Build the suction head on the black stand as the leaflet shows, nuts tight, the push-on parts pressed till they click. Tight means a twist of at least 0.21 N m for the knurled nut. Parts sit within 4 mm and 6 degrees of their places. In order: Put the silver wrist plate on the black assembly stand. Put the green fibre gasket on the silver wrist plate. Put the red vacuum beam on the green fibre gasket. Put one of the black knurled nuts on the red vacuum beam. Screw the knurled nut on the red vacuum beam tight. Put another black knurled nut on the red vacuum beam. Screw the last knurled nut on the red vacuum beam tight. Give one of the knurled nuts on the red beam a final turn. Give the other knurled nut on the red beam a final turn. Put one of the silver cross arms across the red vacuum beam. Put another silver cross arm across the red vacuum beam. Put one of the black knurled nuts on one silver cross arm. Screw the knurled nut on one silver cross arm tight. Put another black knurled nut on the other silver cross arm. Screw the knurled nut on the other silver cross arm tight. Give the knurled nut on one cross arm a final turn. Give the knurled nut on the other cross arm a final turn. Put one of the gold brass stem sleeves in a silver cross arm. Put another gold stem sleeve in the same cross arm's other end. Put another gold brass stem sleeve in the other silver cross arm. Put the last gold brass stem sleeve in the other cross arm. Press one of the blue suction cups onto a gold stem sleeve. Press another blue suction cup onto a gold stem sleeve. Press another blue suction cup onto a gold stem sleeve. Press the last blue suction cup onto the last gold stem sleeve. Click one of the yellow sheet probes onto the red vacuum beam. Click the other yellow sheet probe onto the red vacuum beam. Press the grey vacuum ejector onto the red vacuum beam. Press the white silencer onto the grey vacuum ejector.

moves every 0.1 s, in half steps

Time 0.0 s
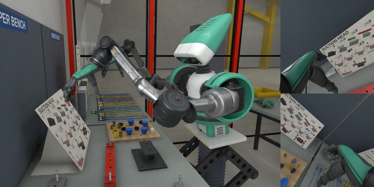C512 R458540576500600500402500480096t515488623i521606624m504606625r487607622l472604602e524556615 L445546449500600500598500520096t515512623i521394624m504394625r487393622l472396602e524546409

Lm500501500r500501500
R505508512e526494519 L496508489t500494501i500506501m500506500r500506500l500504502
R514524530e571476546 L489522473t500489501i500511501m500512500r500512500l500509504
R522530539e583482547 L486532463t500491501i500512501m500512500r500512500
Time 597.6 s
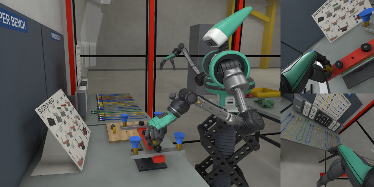C512 R561541704499600500402499519096t515488623i521606624m504606625r487607622l472604602e631560687 L515590440493600501598507521008t516465624i524441625m506443625r490457556l478458550e616577463

Lt501486496i498508497m499506497
hold
hold
L501504498
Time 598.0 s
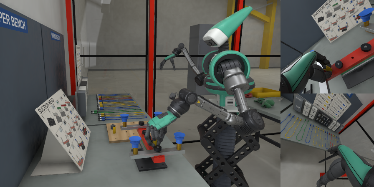C512 R561541704499600500402499519096t515488623i521606624m504606625r487607622l472604602e631560687 L515590440493600501598506521007t515465624i524442625m506443625r490457556l478458550e616577463

L501508498
L500510500
L500512500500500500500
L498512499
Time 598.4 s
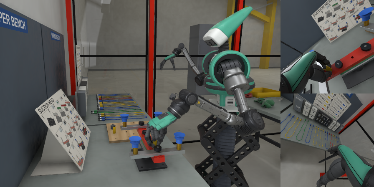C512 R561541704499600500402499519096t515488623i521606624m504606625r487607622l472604602e631560687 L515591440493600501598507521007t515465624i524442625m506443624r490457556l478458550e616577463

L500514497
L500514497
L500516500
L500518500
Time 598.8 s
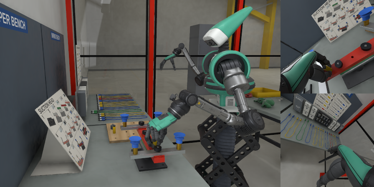C512 R561541704499600500402499519096t515488623i521606624m504606625r487607622l472604602e631560687 L515591440492600501598507521007t515465624i524442625m506443624r490457556l478458550e616577464

L500520497
L500516497
hold
hold
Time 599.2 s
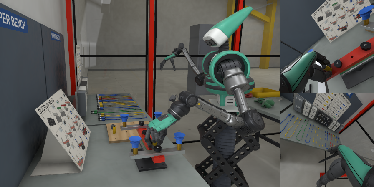C512 R561541704499600500402499519096t515488623i521606624m504606625r487607622l472604602e631560687 L515592440492600501598507521007t515464624i524442625m506443624r490457556l478458550e617578464

L498502499500500500500i498509497m500504498
hold
hold
hold
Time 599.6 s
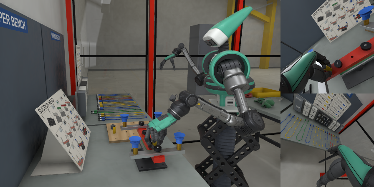C512 R561541704499600500402499519096t515488623i521606624m504606625r487607622l472604602e631560687 L514592440492600501598507521007t515464624i524442625m506443624r490457556l478458550e617578464

L500500500
hold
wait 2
Lt502487496
Lt501494498i499504498m500502499
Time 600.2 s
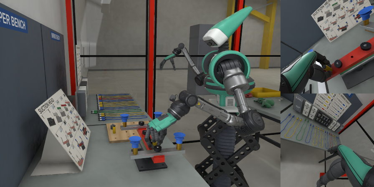C512 R561541704499600500402499519096t515488623i521606624m504606625r487607622l472604602e631560687 L515592440492600501598507521008t515465624i524441625m506442624r490457556l478458550e617578464

Lt500501500i500499500m500499500
hold
Lt500501500i500499500m500498500
Lt500502500i500498500m500498500
Lt500503500i500497500m500496500
Lt500506500i500495500m500495500r500501502l500501501
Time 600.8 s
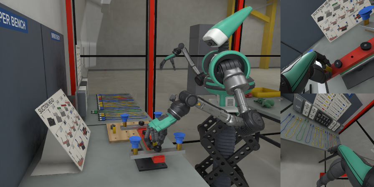C512 R561541704500600500402499519096t515488623i521606624m504606625r487607622l472604602e631560687 L514592440492600501598507521016t515468624i524437625m506438624r490457556l478458551e617578464

Lt500504500r500502506l501502505
Li500498500m501497501r500502504l500502504
Lr500503504l501501506
Lr500501505
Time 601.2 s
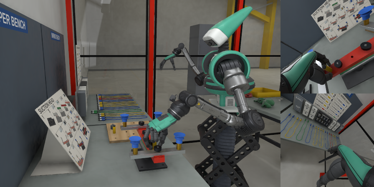C512 R561541704500600500402499519096t515488623i521606624m504606625r487607622l472604602e631560687 L514592440492600501598507521022t515472624i524435625m506435625r490460561l478460556e617578464

Ll501501504
Lr500499503l500500502
Ll500500501
Lm500499500r500500501
L500490500t500503500i500497500m500497500
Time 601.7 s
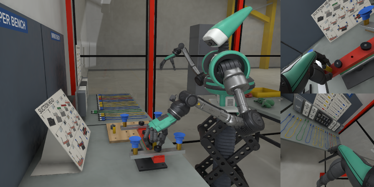C512 R561541704500600500402499519096t515488623i521606624m504606625r487607622l472604602e631560687 L514592440492600501598507521023t515472624i524434625m507434625r490460566l479461560e617578464

L501476498501500498500
L497450503
L491422514
L479414535498502499500
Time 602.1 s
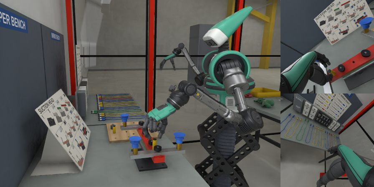C512 R561541704500600500402499519096t515488623i521606624m504606625r487607622l472604602e631560687 L513580442493600501598507521028t515475624i524432625m507432625r490460566l479461560e613575461

L466426560498504499500
L455446577500504497500
L450460586501504498500
L448470589501506498500
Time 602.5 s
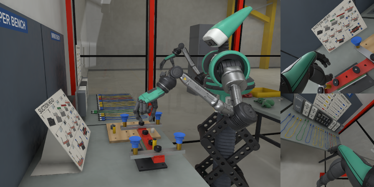C512 R561541704500600500402499519096t515488623i521606624m504606625r487607622l472604602e631560687 L505570456494600501598505518028t515475624i524432625m507432625r490460566l479461560e603568456

L445478592501506498500
L444486594501506498500
L445492595500504500500
L447500593500504500500
